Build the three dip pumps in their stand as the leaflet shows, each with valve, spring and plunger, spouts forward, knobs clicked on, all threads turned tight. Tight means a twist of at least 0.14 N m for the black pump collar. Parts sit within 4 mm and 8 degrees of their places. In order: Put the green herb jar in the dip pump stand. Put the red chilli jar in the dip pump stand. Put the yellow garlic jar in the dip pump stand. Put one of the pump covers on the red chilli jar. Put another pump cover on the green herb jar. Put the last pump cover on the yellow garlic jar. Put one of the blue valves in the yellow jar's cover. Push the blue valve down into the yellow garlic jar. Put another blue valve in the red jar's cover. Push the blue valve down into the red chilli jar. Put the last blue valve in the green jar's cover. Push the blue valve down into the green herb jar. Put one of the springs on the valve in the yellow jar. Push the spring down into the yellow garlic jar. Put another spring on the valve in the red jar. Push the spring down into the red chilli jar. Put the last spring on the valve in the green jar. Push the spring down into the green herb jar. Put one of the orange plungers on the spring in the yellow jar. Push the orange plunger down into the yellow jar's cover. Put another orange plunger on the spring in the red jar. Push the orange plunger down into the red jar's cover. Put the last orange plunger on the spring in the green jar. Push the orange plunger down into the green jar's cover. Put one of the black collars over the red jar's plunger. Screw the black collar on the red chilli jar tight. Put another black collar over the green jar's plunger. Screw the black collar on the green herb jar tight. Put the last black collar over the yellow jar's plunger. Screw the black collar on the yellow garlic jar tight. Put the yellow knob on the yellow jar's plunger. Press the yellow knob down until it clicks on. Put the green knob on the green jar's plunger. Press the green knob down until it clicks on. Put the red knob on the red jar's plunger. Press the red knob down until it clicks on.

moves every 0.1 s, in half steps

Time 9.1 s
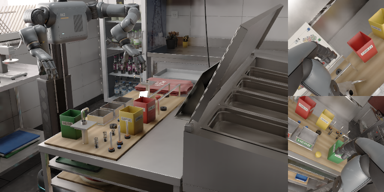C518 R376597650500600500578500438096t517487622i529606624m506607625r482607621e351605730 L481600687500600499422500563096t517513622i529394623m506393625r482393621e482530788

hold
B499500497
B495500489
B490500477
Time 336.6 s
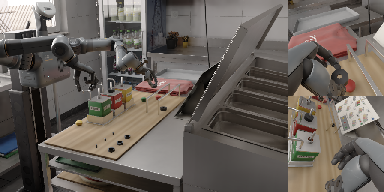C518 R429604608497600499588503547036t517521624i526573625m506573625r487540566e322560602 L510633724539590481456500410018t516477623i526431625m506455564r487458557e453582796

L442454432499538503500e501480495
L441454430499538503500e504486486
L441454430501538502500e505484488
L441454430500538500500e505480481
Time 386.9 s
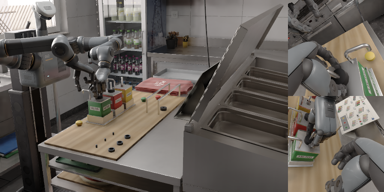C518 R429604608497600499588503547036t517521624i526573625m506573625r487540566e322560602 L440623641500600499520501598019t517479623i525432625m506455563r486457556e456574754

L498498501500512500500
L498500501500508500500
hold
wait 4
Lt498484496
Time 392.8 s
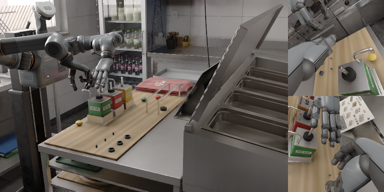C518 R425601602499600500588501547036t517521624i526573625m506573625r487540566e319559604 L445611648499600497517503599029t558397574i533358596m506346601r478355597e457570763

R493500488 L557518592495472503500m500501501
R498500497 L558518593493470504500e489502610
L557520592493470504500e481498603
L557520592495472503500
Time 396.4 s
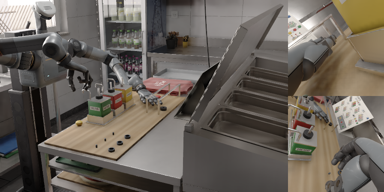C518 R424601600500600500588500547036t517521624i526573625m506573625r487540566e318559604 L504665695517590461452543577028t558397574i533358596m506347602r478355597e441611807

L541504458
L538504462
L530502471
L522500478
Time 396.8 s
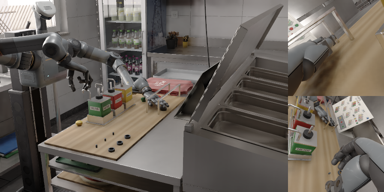C518 R424601600500600500588500547036t517521624i526573625m506573625r487540566e318559604 L512666687517590461453543577028t558397574i533358596m506347602r478355597e446610797

L518498483
L515498487
L511498491
L502500496
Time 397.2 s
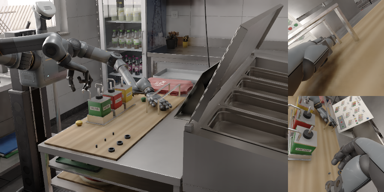C518 R424601600500600500588500547036t517521624i526573625m506573625r487540566e318559604 L515666683518590460453543577028t558397574i533358596m506347602r478355597e448609793

hold
hold
Li500500501m500505505r501505505
hold
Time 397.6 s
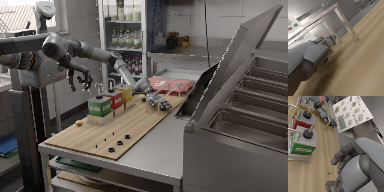C518 R424601600500600500588500547036t517521624i526573625m506573625r487540566e318559604 L515666683518590460453543577028t558397574i533357596m506348603r478356598e448609793

Li500500501m500505505r501505505
Li500500499m500505505r501505505
Li500498498m500505505r501505504
Lm500505505r501505504
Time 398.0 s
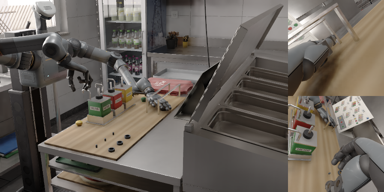C518 R424601600500600500588500547036t517521624i526573625m506573625r487540566e318559604 L515666683518590461453543577024t558397574i533358598m506355610r479363605e448609793

Li500498498m500504503r501505504
Li500498498
Li500498498r500503503
Lm500502501r500503502
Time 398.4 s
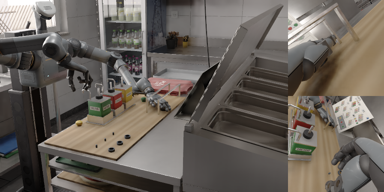C518 R424601600500600500588500547036t517521624i526573625m506573625r487540566e318559604 L515666683518590461453543577023t558397574i534356595m506359613r480368609e448609793

Li500498498m500503502
Li500500499r500501501
L498500501m500503502
L491502508i500498498m500502501
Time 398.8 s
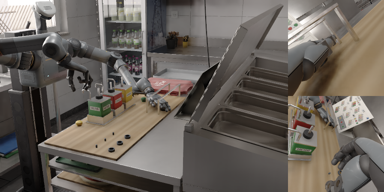C518 R424601600500600500588500547036t517521624i526573625m506573625r487540566e318559604 L515666684518590461453543577021t558397574i533357596m506362615r480370610e448610793

L482504517i500498498
L478502522m500501500
L478502522i500498498m500502501
L480500521i500499499r500500499
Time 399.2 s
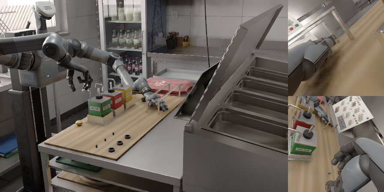C518 R424601600500600500588500547036t517521624i526573625m506573625r487540566e318559604 L511666688518590461453543577021t558397574i534355594m506364615r480370610e445611798

L477500520m500503502r500500499
L478500522504500502500i500499498m500503502r500501500
L478498522505500504500i500499499m500504502
L478494522507500508500i500500501
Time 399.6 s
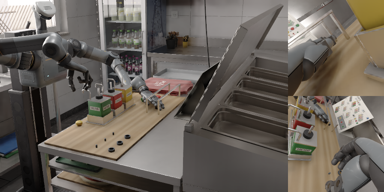C518 R424601600500600500588500547036t517521624i526573625m506573625r487540566e318559604 L506665692517591462452541577021t558397574i534354592m506365616r480370610e443610804

L476490523511500512500i500502503m500504502
L477486525515500514500i500501501m500504503r500501501
L477484525516500516500i500499498r500500501e521414504
L479484524514500517500i500498498m500502502
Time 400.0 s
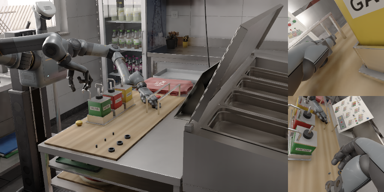C518 R424602600500600500588500547036t517521624i526573625m506573625r487540566e318559604 L500663697508595471449529581020t558397574i533356596m506365616r480371610e446596807

L479486524513498515500i500498498
L478492522510500510500
L478494522506500506500i500499499m500502501
L478498522504500502500i500499498
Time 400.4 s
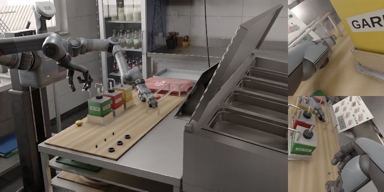C518 R424601600500600500588500547036t517521624i526573625m506573625r487540566e318559604 L495661703501597477447520582021t558397574i534355594m506365616r480370611e446587809

L478500522m500501500
L477500520i500500501
L479500519i500503504
L479502519i500503504
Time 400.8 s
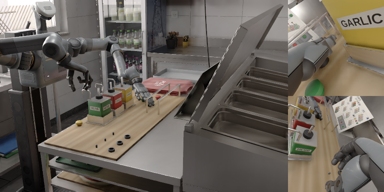C518 R424601600500600500588500547036t517521624i526573625m506573625r487540566e318559604 L491660707501598478446519582021t558397574i534355594m506365616r480370611e442586813

L480500518501500502500i500499498
L490492510503500505500i500498498
L501484502506500506500m500501501r500499499
L506476494508500507500i500498498m500501501r500500499
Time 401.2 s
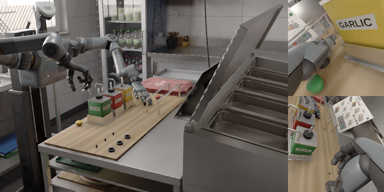C518 R424601600500600500588500547036t517521624i526573625m506573625r487540566e318559604 L488659710499598480446516583020t558397574i533356596m506366616r480370610e441582815

L504472495508500507500i500498498
L501470497506500506500m500499500
L500470500i500498498
L500480500i500500499r500500501
